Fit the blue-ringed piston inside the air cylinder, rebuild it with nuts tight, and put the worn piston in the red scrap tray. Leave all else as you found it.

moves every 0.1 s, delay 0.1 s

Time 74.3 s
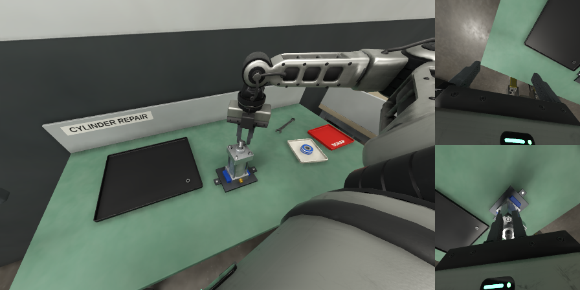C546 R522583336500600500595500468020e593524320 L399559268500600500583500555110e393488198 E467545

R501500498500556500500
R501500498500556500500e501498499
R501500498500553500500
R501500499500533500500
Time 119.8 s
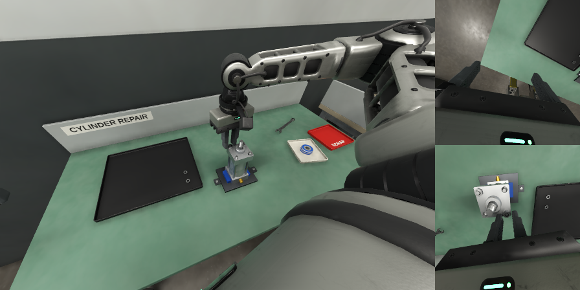C546 R510583332500600500408500460021e582519327 L399559268500600500583500555110e393488198 E467545

R500500500500508500479
R498500499500478500500
R498500499500456500500
R498500499500446500500
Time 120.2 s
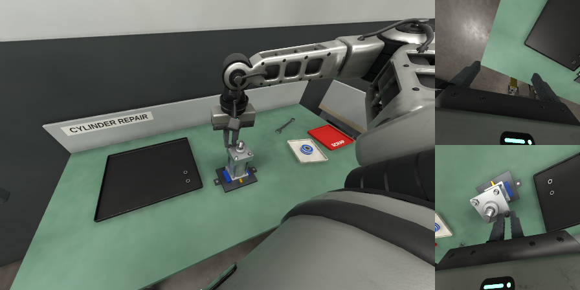C546 R510583332500600500403500475014e582519327 L399560268500600500583500555110e393488198 E467545

R498500498500443500500e497500501
R499500498500443500500
R499500498500444500500
R500500498500444500500e499499500
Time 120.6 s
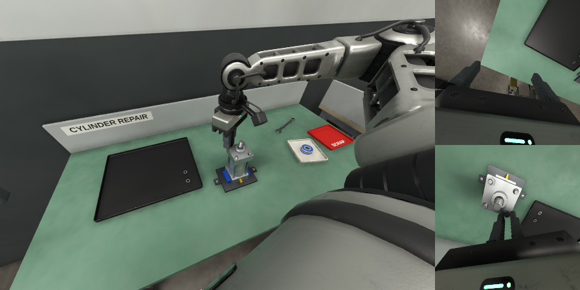C546 R509582331500600500452500412014e581519327 L399559268500600500583500555110e393488198 E467545

R500500498500443500500
R501500498500443500500
R501500498500448500500
R501500499500467500500
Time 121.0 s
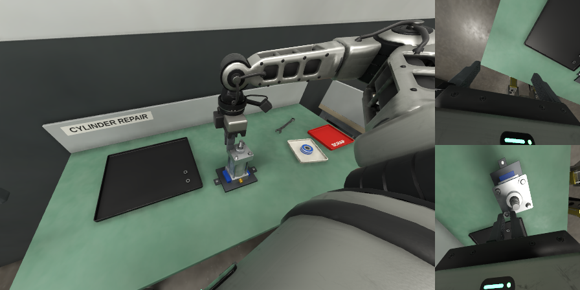C546 R509582330500600500533500406014e581519327 L399559268500600500583500555110e393488198 E467545

R500500500500491500510
R500500501500521500507
R499500502500544500500e499496500
R499500502500555500500
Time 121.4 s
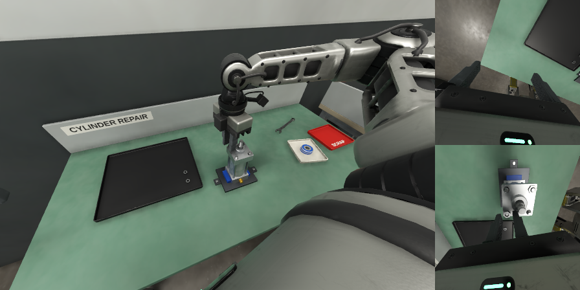C546 R510582330500600500548500412021e582520327 L399559268500600500583500555110e393488198 E467545

R499500502500557500500
R501500503500557500500
R501500503500556500500e501496499
R501500502500556500500
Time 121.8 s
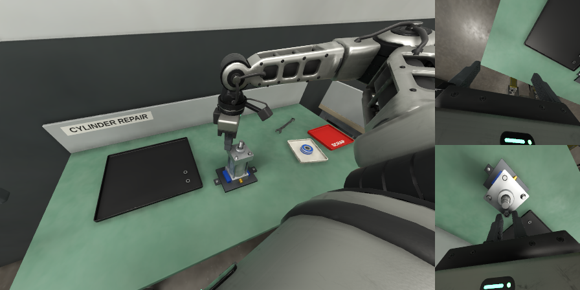C546 R509583331500600500478500402021e581520327 L399559268500600500583500555110e393488198 E467545

R502500501500556500500
R503500501500557500500
R502500501500553500500
R501500501500533500500e501497499
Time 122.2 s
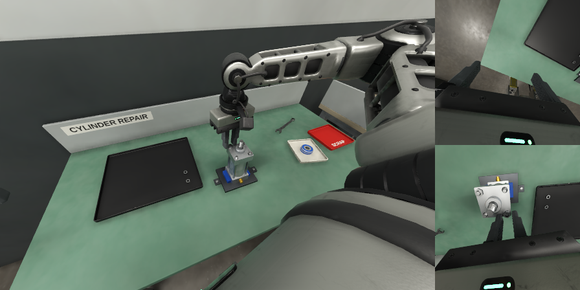C546 R510582332500600500408500460021e582519327 L399559268500600500583500555110e393488198 E467545

R500500500500508500479
R499499499500479500500
R498499499500456499500
R498499498500445499500
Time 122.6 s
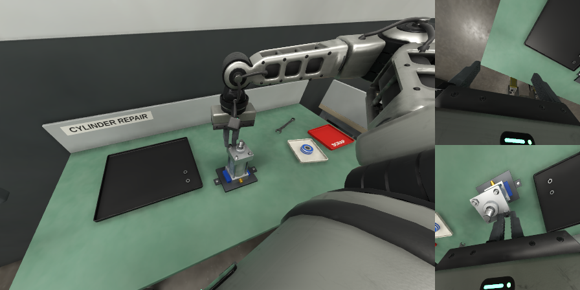C546 R510582332500600501403500476014e582518326 L399559268500600500583500555110e393488198 E467545

R498499498500443500500e498500501
R499498498500443500500
R499498497500444500500
R500498497500444500500e499500500
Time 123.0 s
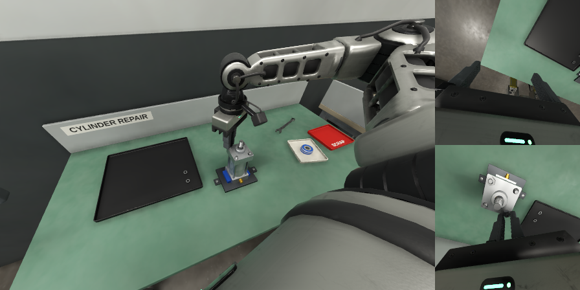C546 R509582331500600500452500412014e581519327 L399559268500600500583500555110e393488198 E467545

R500498497500444500500
R501497498500444500500
R501497498500447500500e501499499
R501497499500466500500
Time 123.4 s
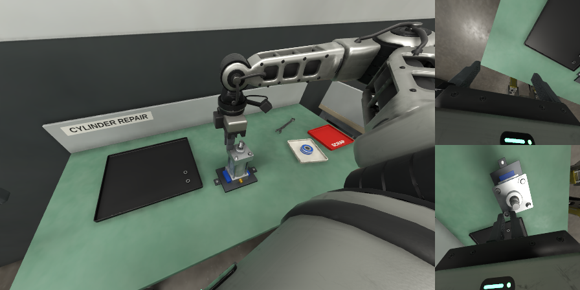C546 R509582330500600500533500406014e581520327 L399560268500600500583500555110e393488198 E467545

hold
hold
hold
R500499501501500500510
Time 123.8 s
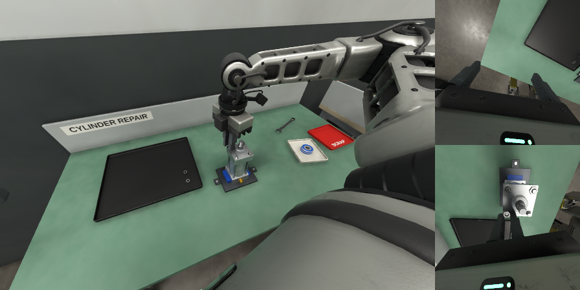C546 R510582330499600499559500420014e582519327 L399559268500600500583500555110e393488198 E467545

R500500501501504500507
R500501501500524499500
R500501501499545499500
R500501502500554500500
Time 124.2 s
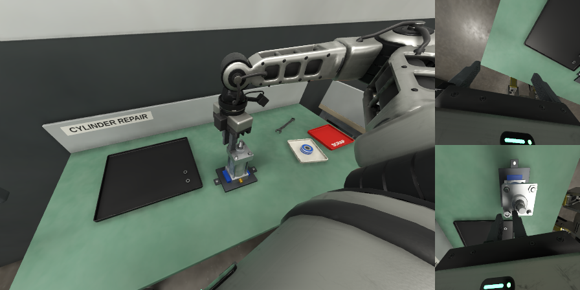C546 R509582330500600500547500412021e581519327 L399559268500600500583500555110e393488198 E467545

R500500502500556500500e499498500
R500500502500557500500
R500500503500557500500
R502501502500556500500e500497499
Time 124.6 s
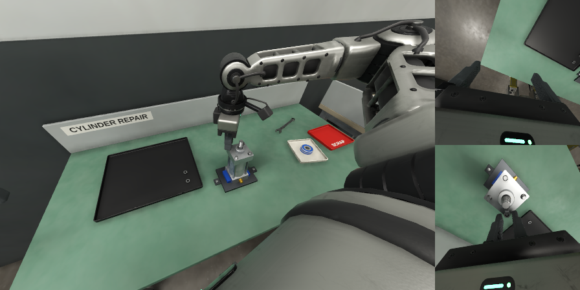C546 R509582331500600500468500405021e581519327 L399559268500600500583500555110e393488198 E467545

R502500502500556500500
R502500501500556500500
R502500501500553500500
R502500500500533500500
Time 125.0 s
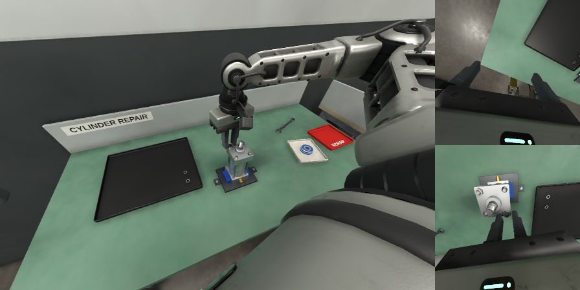C546 R510583332500600500408500460021e582519327 L399560268500600500583500555110e393488198 E467545

R501500500500508500479
R499499499500479500500e498497500
R498499499500456500500
R498499499500445500500
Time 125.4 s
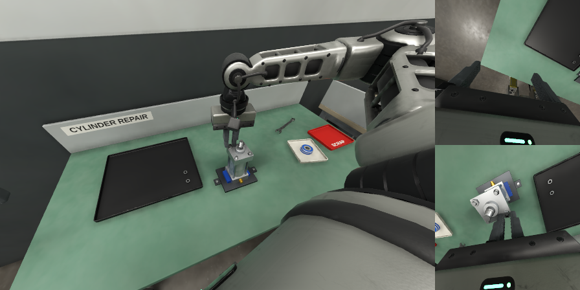C546 R510582332500600500403500476014e582519327 L399559268500600500583500555110e393488198 E467545

R498499498500444500500
R499498498500444500500e500498500
R499498498500443500500
R499498498500443500500
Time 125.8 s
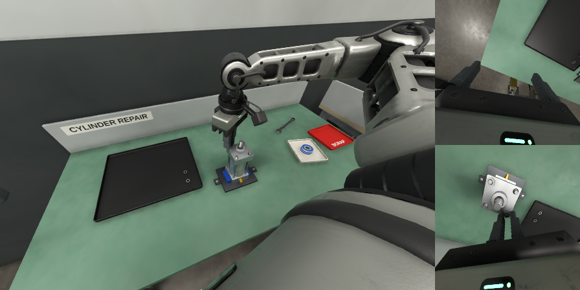C546 R510582331500600500443500418014e581519327 L399559268500600500583500555110e393488198 E467545

R500500498500444500500
R501500497500444500500e500501500
R501499497500447500500
R500499499500467500500
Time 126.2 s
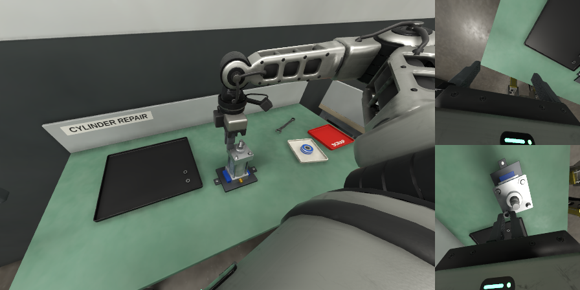C546 R510582330500600500533500406014e581519327 L399559268500600500583500555110e393488198 E467545

R500500500500488500500
hold
hold
R500487500
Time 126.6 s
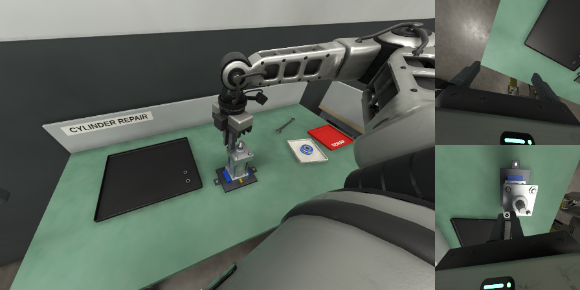C546 R510582330500600500559500420014e581520327 L399560268500600500583500555110e393488198 E467545

R498476500
R492479499500499500500
R485491498500497500500e485489505
R475506498500496500500
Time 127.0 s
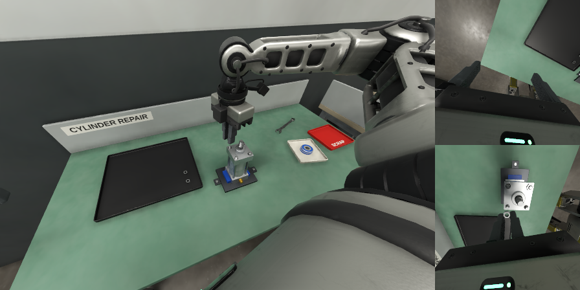C546 R508575330500600500560500420014e580518327 L399559268500600500583500555110e393488198 E467545

R466520497500495500500
R458531496500494500500
R452536496500493501500
R449538495500493501500
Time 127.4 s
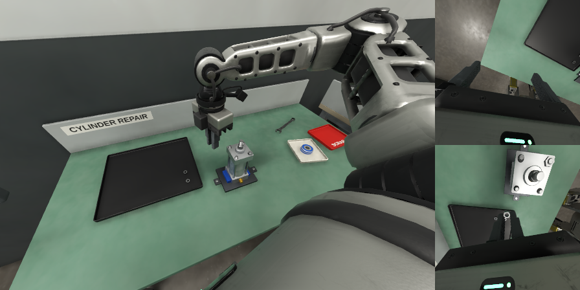C546 R494581328501600500565500424014e565516333 L399559268500600500583500555110e393488198 E467545

R449538495500492501500
R450537495500492501500e445516503
R453536496500493501500
R462532497501494501500
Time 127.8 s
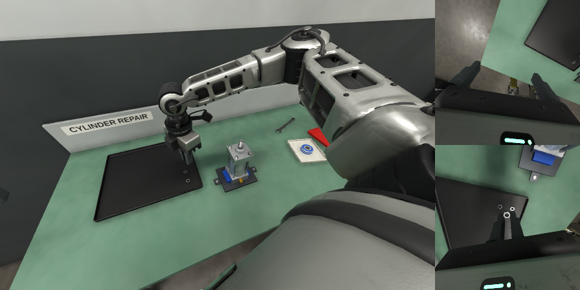C546 R473598326500600499574499432014e541523336 L399559268500600500583500555110e393488198 E467545

R472528498501495501500
R483526499
R491526499
R497522500
